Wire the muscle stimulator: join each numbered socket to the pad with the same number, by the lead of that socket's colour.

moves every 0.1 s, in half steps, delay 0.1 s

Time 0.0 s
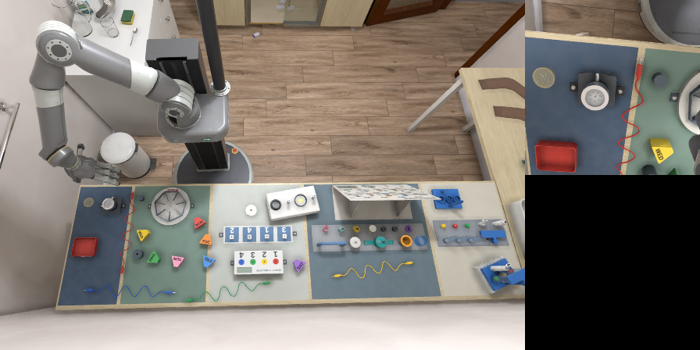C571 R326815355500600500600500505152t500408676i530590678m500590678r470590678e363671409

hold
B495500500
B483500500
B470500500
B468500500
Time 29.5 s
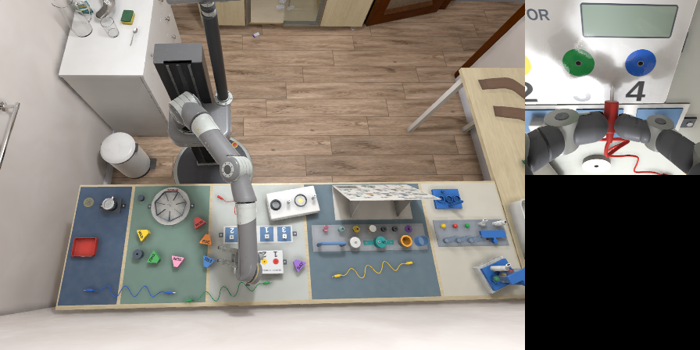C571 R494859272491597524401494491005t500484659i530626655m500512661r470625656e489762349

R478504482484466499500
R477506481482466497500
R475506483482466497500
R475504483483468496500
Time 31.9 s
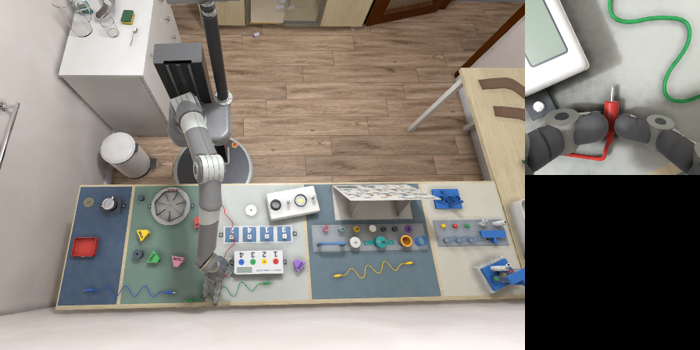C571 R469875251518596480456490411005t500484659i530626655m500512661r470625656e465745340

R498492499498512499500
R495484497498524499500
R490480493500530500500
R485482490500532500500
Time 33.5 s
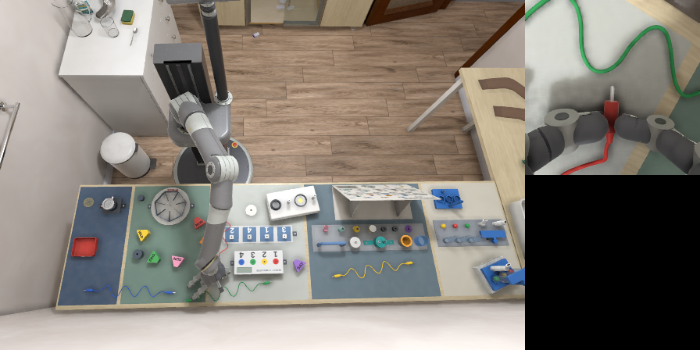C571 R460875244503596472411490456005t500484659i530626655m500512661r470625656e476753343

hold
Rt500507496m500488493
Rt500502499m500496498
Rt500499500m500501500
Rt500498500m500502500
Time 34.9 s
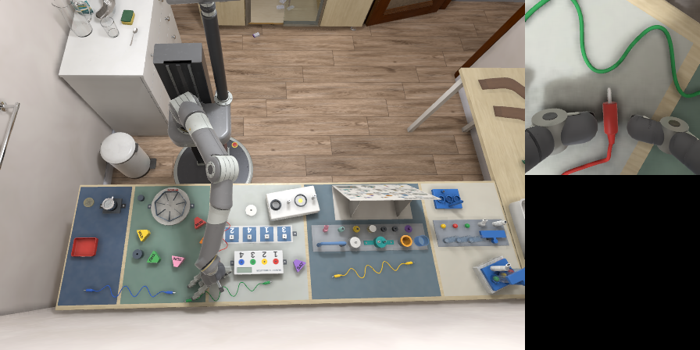C571 R460875244503596472411490455024t500475658i530625657m500523660r470624658e476752343

R498476506e509486511
R498454513499500502500e513468519
R500450514492500504500
R500460514484500509500
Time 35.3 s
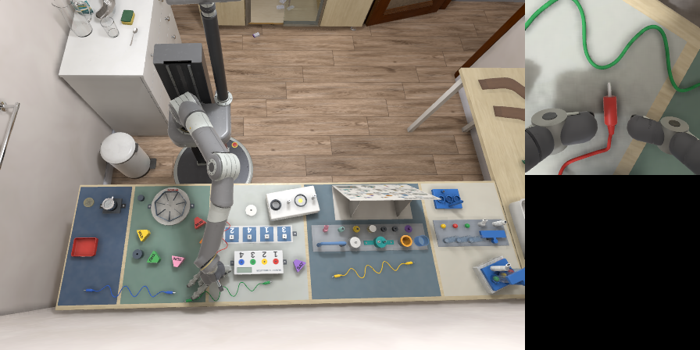C571 R459869246502596471411488456024t500475658i530625657m500523660r470624658e478746346

R501474513478498514500
R502480511473496520500
R500484510471496524500
R501486508472496522500
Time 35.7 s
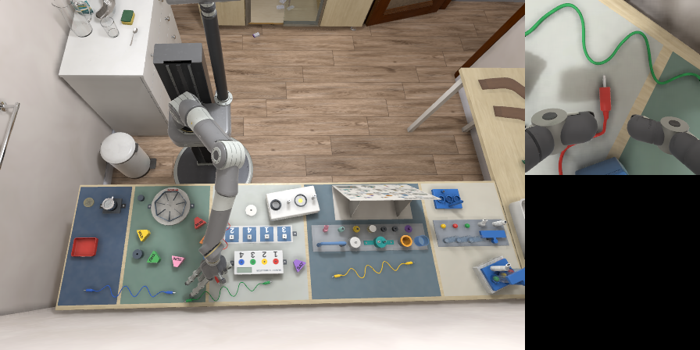C571 R459863248492589455415471457024t500475658i530625657m500523660r470624658e484739355

R500488507476496517500
R496492509482496512500
R494492508484494509500
R494492508484494506500
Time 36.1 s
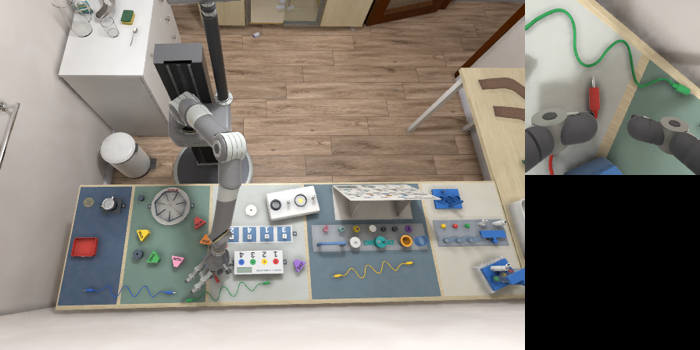C571 R459860250484579440420454461024t500475658i530625657m500523660r470624658e476730354

R491490509486494500500
R495488511486492492500
R496486512485490487500e403472481
R494486513489490478500e404478484
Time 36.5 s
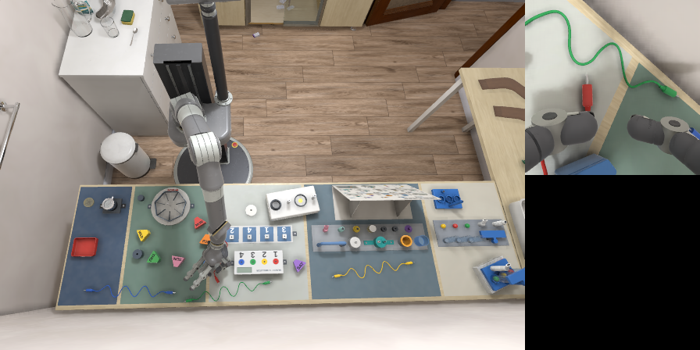C571 R458858252488571431422451462024t500475658i530625657m500523660r470624658e456723349

R490490515493490471500e394482487
R487498515497492466500e390492486
R488510514499492463500e392506483
R490518510498494464500e397520479
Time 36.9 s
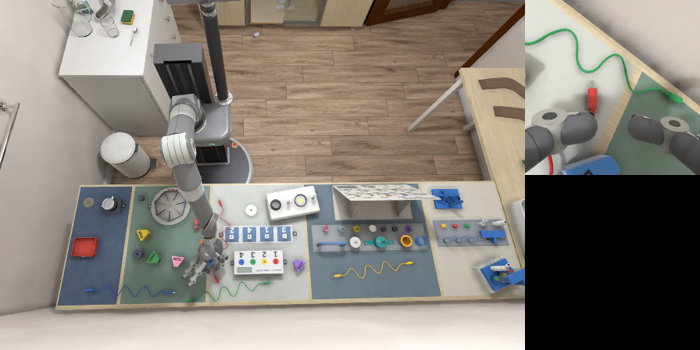C571 R457856255507568427415466460024t500475658i530625657m500523660r470624658e434721346

R491526506497496469500e401532477
R495530504498496479500e426538477
R496534502498496489500e458538480
R498528503499498494500
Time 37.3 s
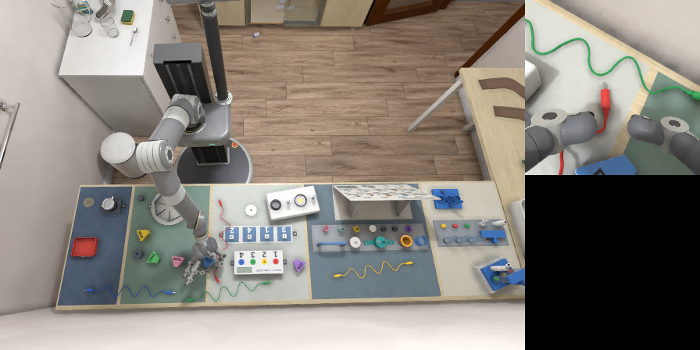C571 R456861256522564426411482457024t500475658i530625657m500523660r470624658e420728342

hold
hold
R497502500
hold
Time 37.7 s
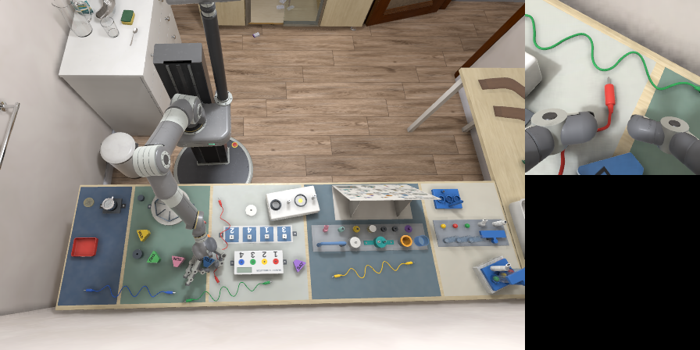C571 R456864256524563426411483457024t500475658i530625657m500523660r470624658e419729341

hold
R509512470500504500500
R519524442500506500500
R517532444500506500500
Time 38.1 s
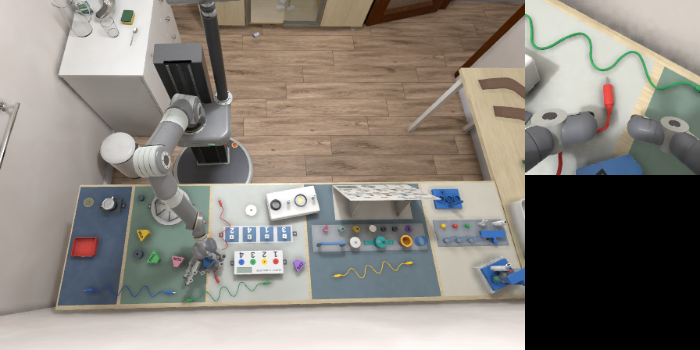C571 R457867250522563426410483459024t500475658i530625657m500523660r470624658e421734339

R511530464499506502500
R505528482499508502500
R504526491500508500500
R503522495500508500500
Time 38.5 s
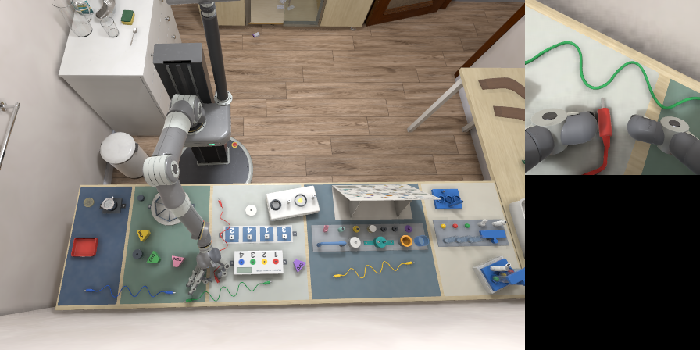C571 R459872245519563425409483463024t500475658i530625657m500523660r470624658e426740335

R501516498500506500500
R501512498500504500500
R500510500
hold
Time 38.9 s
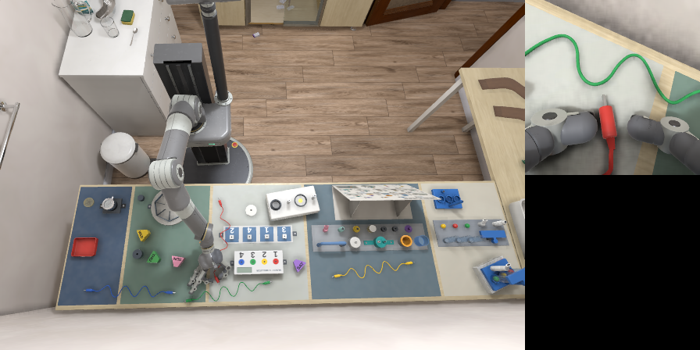C571 R459876244516563424407483467024t500475658i530625657m500523660r470624658e428743334

hold
Rt500505500m500495500r500501499
hold
Rt500505500m500495500
Rt500504500m500495500
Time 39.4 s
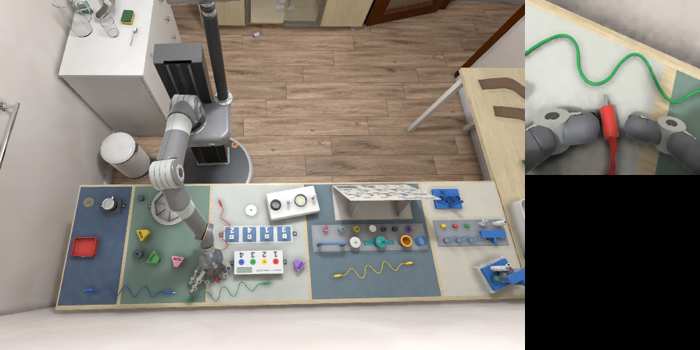C571 R460876244516563424407484467017t500479658i530625657m500519660r470623659e428743334

Rm500495500
Rt500503500m500495500
R497504500t500504500m500495500
Rt500504500m500495500
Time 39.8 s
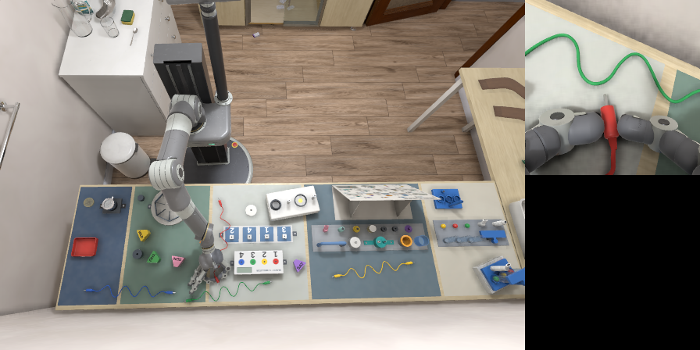C571 R460876244516563424407483467008t500481658i530625657m500513660r470623659e428743334

Rt500500499m500499500
Rt500506496i500498502m500490493r500499500
Rt500512492i500495505m500480486r500496503
Rt500518489i500491508m500473480r500493505
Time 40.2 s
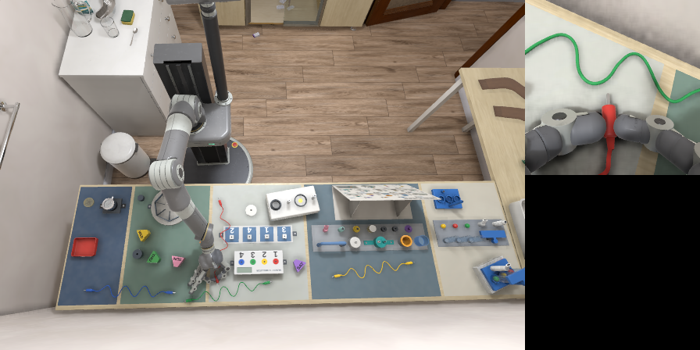C571 R459876244516563424407483467005t500482658i530624658m500511660r470620661e428743334

R499496502i500492507r500494505
R499486502t500519488i500492506m500472480r500495504
R502470501i500492506r500496503
R500454500t500518488i500494504m500474482r500496502
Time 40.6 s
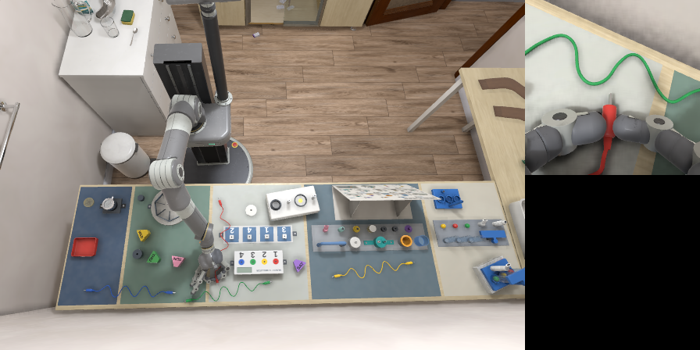C571 R459874244516564424407483467005t500482659i530612668m500511660r470612668e428740335

R498458499t500515490i500496502m500478486r500495503
R500480500t500512493i500496502m500483490r500495503
R500496500t500511493i500495503m500485491r500493504
Rt500510494i500494504
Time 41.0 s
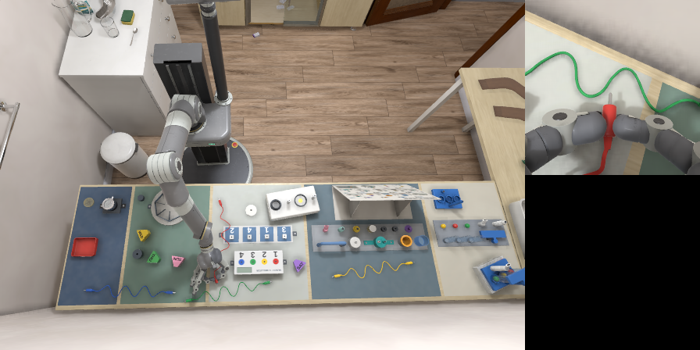C571 R459867244516564424407483467005t500483659i530605671m500511660r470605672e428735337

Ri500495503m500486492r500497502
Ri500499500r500498501
Ri500502499r500499500
Ri500500499r500500499
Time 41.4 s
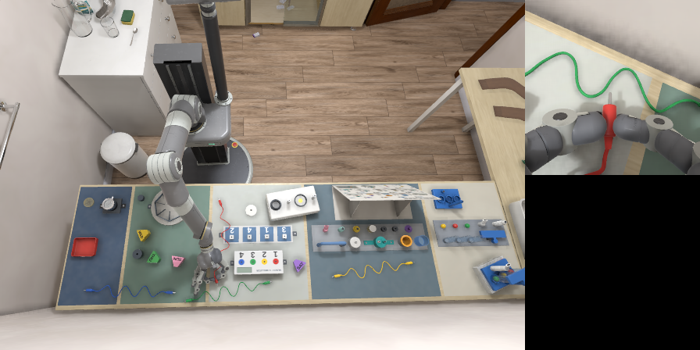C571 R459867244516563424407483467005t500483659i530601674m500511661r470600675e428735337

R502488501502504501500i500499500r500499500
R507468505508510503500i500499500r500497501
R513454509515514503500t500511493i500497501m500484490r500495502
R521452515519518504500i500496502
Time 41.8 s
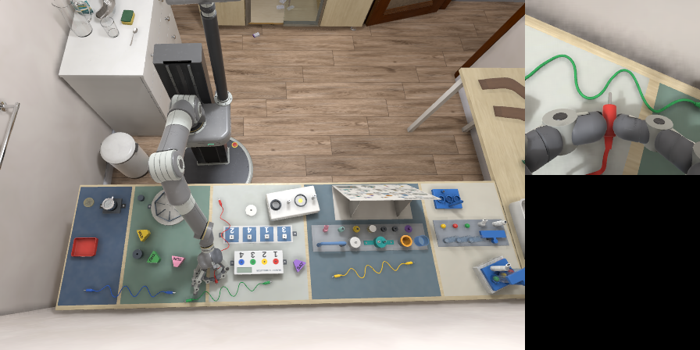C571 R460863245512566426406483470005t500483659i530600674m500511661r470598675e435729341

R523458516519520504500t500513492i500496502m500481488
R524464514518518503500t500515490i500497501m500478485
R520474514515514503500t500517489m500475483
R517478514513514502500t500518487m500473480
